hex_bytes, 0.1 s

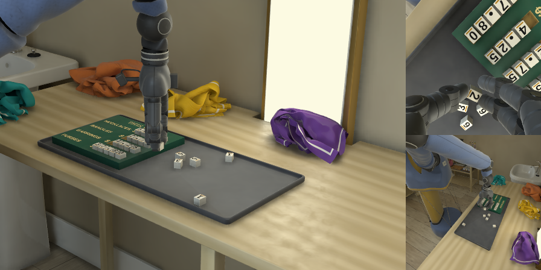R -96 562 1430, 0 100 -1, -2 1 100, 12, tips 0 -18 177, 15 16 177, -15 18 179. Base. Camera 629, 1 36 93, 100 -2 0

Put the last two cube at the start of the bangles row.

8CE8EE8048008018A9FFF800800800800800800800800800800800800
